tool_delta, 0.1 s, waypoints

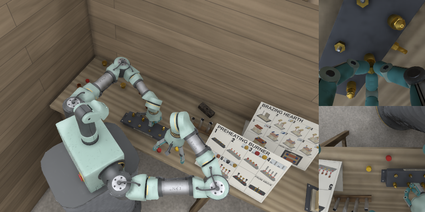R 168 1074 528, 0 100 0, -58 0 82, 142, tips 0 -82 147, 71 41 147, -71 41 147. L 96 1306 815, 8 99 13, -58 -6 81, 7, tips 0 11 146, 11 -6 146, -10 -6 146. Base. Camera 2232, 8 81 58, 99 -10 0

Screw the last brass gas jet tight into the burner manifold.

R500500500 L501500505500500500493t500493497i490506494m510506494 B500500500
